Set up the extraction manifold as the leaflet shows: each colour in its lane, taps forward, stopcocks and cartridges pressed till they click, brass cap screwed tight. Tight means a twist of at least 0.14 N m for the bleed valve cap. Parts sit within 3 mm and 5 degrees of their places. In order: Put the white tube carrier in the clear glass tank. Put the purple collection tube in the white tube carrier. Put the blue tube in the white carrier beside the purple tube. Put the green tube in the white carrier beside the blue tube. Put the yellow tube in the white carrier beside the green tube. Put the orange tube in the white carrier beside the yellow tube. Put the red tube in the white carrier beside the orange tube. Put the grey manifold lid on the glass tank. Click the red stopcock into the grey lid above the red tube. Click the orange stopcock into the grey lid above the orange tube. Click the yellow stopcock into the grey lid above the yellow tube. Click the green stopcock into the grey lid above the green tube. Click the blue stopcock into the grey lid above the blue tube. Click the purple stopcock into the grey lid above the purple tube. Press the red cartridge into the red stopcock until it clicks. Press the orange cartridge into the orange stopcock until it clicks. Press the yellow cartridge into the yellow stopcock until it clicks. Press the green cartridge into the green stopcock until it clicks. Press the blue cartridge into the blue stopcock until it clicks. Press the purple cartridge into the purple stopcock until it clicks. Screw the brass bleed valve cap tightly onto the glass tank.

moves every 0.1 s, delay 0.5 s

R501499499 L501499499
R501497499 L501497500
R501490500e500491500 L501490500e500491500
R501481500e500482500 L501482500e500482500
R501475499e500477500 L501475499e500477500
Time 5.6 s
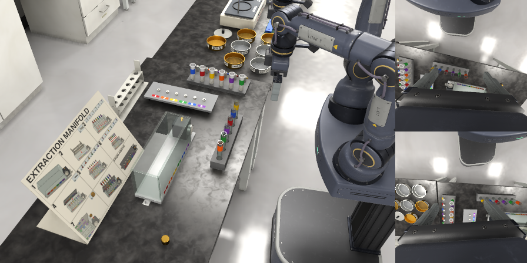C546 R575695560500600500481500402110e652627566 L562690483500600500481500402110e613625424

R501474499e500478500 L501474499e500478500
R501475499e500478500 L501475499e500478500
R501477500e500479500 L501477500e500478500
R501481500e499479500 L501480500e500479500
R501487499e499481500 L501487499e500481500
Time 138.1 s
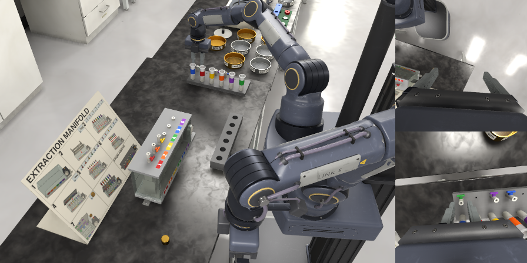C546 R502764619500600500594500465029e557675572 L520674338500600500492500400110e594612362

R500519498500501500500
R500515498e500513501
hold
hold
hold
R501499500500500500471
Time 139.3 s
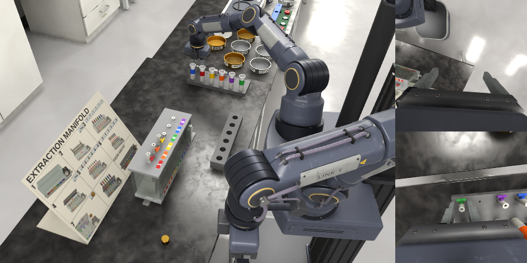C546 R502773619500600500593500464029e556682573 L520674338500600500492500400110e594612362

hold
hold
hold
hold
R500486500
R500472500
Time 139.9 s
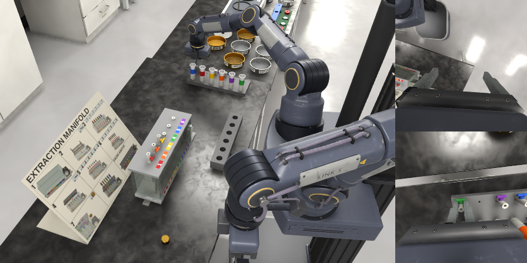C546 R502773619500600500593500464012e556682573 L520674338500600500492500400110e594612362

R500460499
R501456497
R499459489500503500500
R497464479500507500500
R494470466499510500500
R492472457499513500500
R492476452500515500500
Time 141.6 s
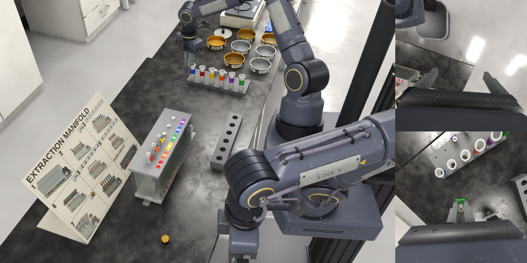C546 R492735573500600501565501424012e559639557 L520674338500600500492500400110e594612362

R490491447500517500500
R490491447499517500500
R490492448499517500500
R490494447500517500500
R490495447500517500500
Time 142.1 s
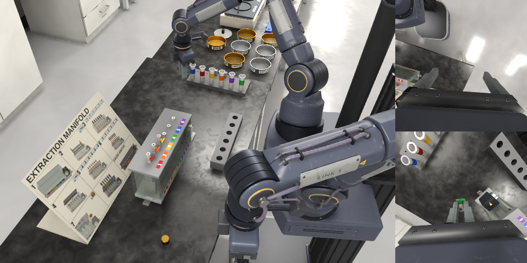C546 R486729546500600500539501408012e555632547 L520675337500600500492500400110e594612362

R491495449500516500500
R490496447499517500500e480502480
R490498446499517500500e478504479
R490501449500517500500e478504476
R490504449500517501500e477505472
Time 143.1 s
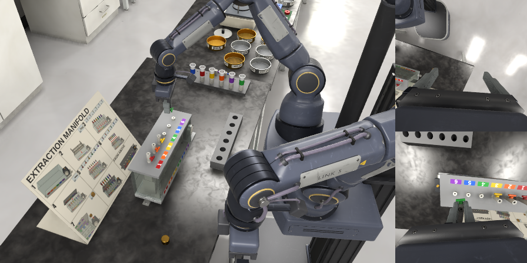C546 R474726490500600501477501403012e535630524 L520675337500600500492500400110e595612362

hold
hold
R502504502500501500500
R502508502
R502509502
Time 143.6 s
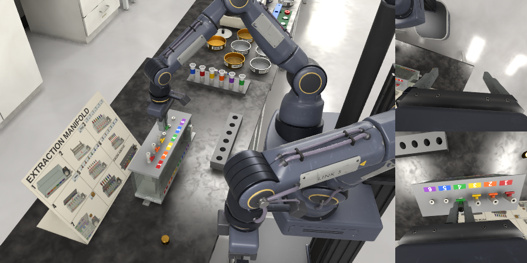C546 R472731479500600500466500406012e529633517 L520675337500600500492500400110e595612362

R502506501
R502506501
R501506500
hold
hold
R501501501
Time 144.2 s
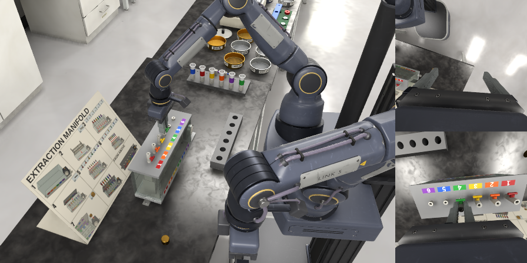C546 R472734480500600500466500406012e528635517 L520675337500600500492500400110e595612362

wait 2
R501506501
R501510501
R501511501
R501509501
R501504501
R501499501
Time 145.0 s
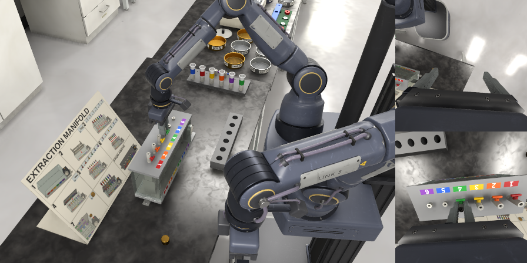C546 R472736480500600500466500406012e527635517 L520675337500600500492500400110e594612362

R501498501
hold
hold
hold
R501497500501500500514
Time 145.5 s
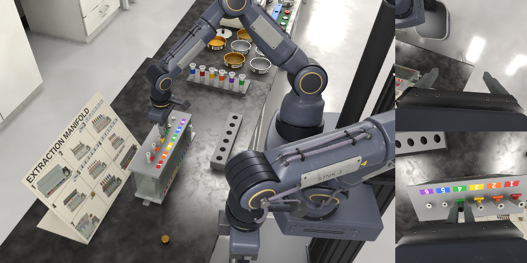C546 R472736480500600500466500406012e527635517 L520675337500600500492500400110e594612362

hold
hold
hold
R501499501
hold
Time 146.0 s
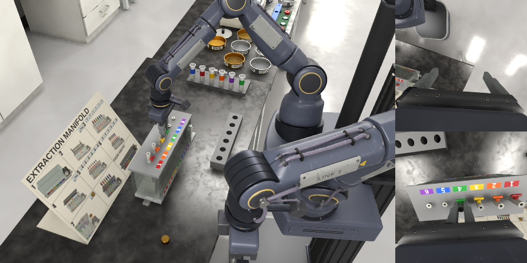C546 R472736480500600500466500406012e527635517 L520675337500600500492500400110e595612362

hold
hold
R501487500499500500500
R501474501
R503470505499498501500
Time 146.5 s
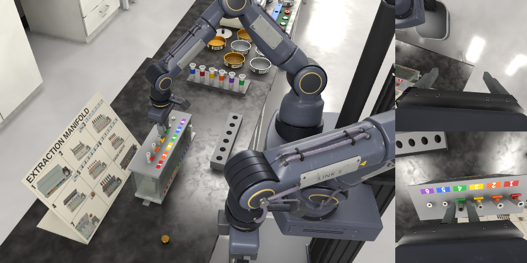C546 R472735480500600501466501406026e527635517 L520675337500600500492500400110e595612362

R507474511500496501503
R513481525500492500500
R518489537500487499500e523491526
R523496546500484499500e526492530
R525500550500483500500e529492528
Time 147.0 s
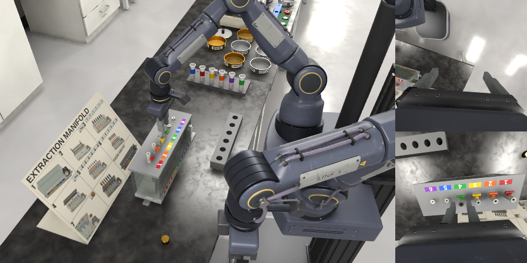C546 R472727480500600500467499406026e531631518 L520675337500600500492500400110e595612362

R525503549500483500500e529493524
R524505549500483500500e527495522
R524507549500483500500e526496520
R525508550500483500500e526497517
R525509549500483500500e524499515
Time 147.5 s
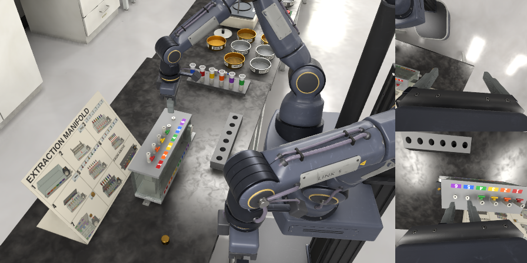C546 R482722500500600500489500401029e544626530 L520675337500600500492500400110e594612362

R524509548500483500500
R524510548501483500500
R524511548501483500500
R524511547500483499500
R524512548500483500500
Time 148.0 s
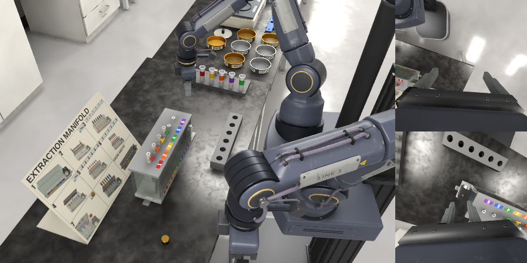C546 R495726526500600499521499402029e559624540 L520675337500600500492500400110e594612362

R524513547501483500500
R524514548501483500500
R524515548500483500500
R523515546500483500500e513513518
R523515546501483500500e513515519
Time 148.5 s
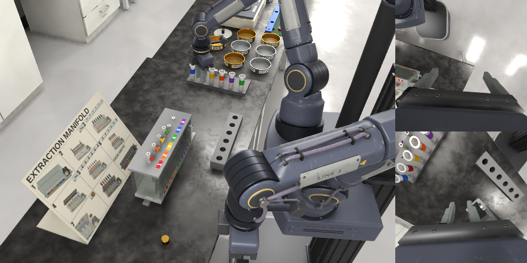C546 R507732551500600499550499413029e568625547 L520674337500600500492500400110e594612362

R523516546501484500500
R523518546500484500500
R523519545500484500500
R523522545501484500500
R521523541501485501500
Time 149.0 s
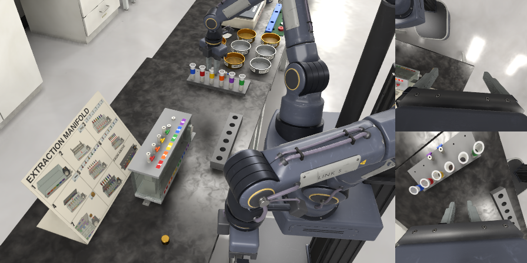C546 R519740576500600499574499433029e575631555 L520674338500600500492500400110e594612362

R517526534501487500500
R513526524501491500500
R506526512
R502524504500499500500
R500514499
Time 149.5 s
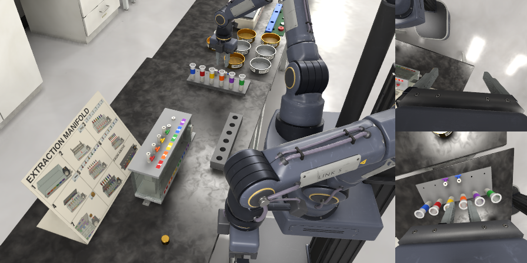C546 R531751600500600499590499457029e580643566 L520674338500600500492500400110e594612362

hold
hold
hold
hold
hold
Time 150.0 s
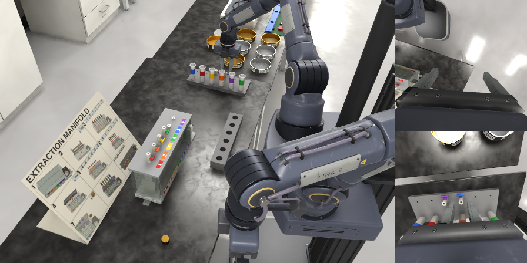C546 R535764607501600499594499465029e580653571 L520674338500600500492500400110e594612362

R500499499
R500499498
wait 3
R501508500501500501500
R500517500
R500520500
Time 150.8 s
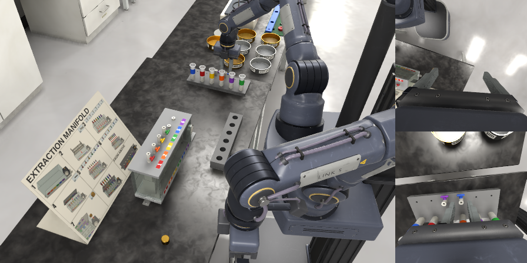C546 R534764606501600500594499465029e580653571 L520674338500600500492500400110e594612362

R501518500
R501511500
hold
hold
R501499499500500500471
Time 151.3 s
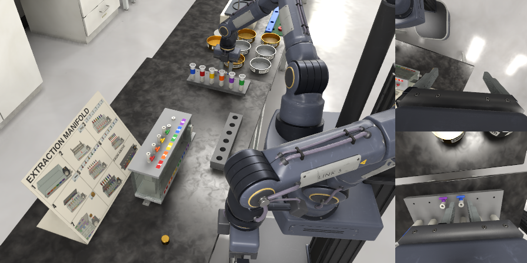C546 R534770607500600500594500465029e579656572 L520674338500600500492500400110e594612362

hold
hold
hold
hold
hold
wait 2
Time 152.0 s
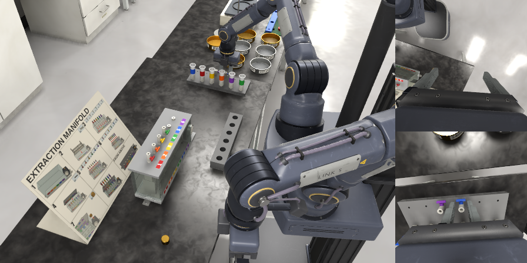C546 R534773607500600500594500465029e578658573 L520674338500600500492500400110e594612362

R501486499
R501472499
R500460500e510477491
R500456498
R497459490500503500500
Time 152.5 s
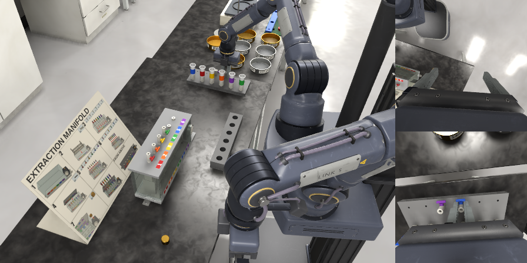C546 R534773607500600500594500465012e578658573 L520674338500600500492500400110e594612362

R491465481500507500500
R485469470500511500500
R481473461499515500500
R479477456499517500500
R479479454500517500500
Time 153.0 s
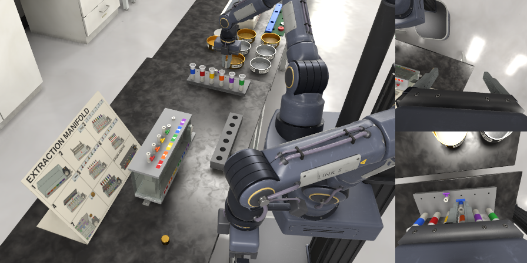C546 R534754605500600501593500463012e582646568 L520674338500600500492500400110e594612362

R479482454500517500500
R478483454500517500500
R478485453499518500500
R478486453499518500500
R477487452500518500500e489493488
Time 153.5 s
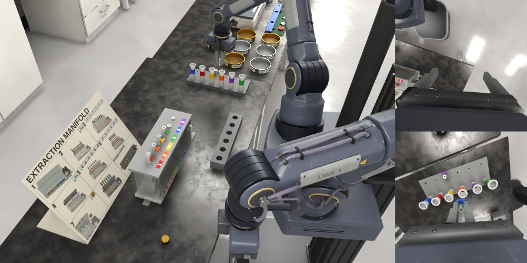C546 R524741585500600501580501440012e578632557 L520674338500600500492500400110e594612362

R477488452500518500500
R478489452500518500500
R478490452499518500500
R477491452499519501500
R477491452499519501500
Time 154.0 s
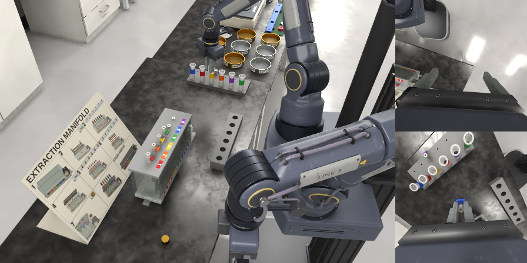C546 R511733561500600501557501418012e571625548 L520674337500600500492500400110e594612362

R477492451500519500500
R477493452500518500500
R477494451500519500500
R478495453500518500500
R478497452499518501500e472507485
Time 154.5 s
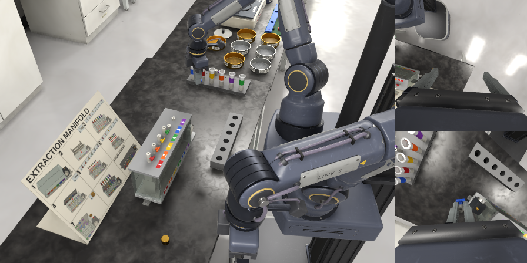C546 R499728535500600500526500403012e562624542 L520674337500600500492500400110e594612362

R477500452499518501500e471509483
R478503453500518500500e469510479
R480507457500517500500
R485512467500513501500
R491514481500508501500
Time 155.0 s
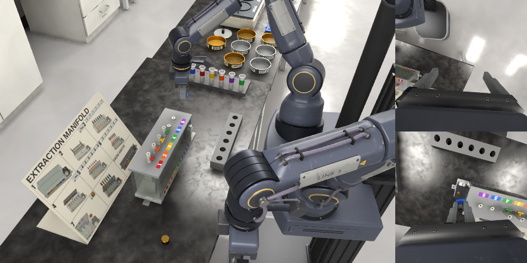C546 R486725509500600501493501400012e548626534 L520675337500600500492500400110e594612362

R496509492
hold
R501499501
hold
hold
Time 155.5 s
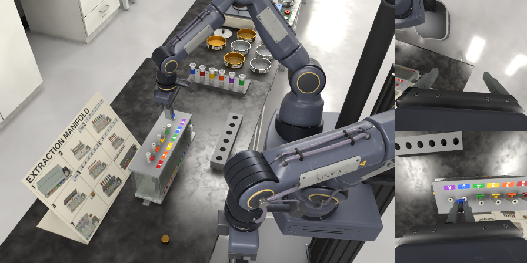C546 R476730490501600501467501406012e534631524 L520675337500600500492500400110e595612362

hold
hold
R502500501
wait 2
R500499501
hold
R501502501
R501506500499501500500
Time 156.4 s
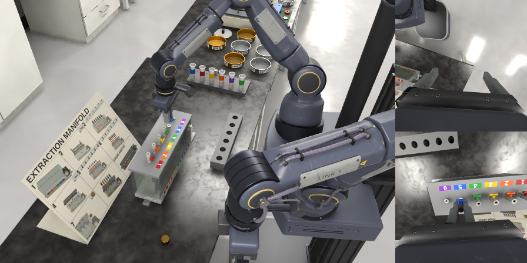C546 R476731490500600501467501406012e533631523 L520675337500600500492500400110e594612362

R501508500
R501507500
R501506500
R501506501
R501505501
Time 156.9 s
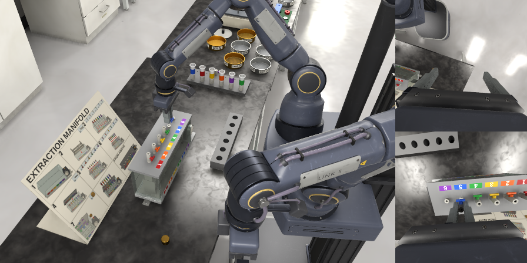C546 R476732490500600500466500406012e533632524 L520675337500600500492500400110e594612362

hold
hold
R501506500
R501511500
hold
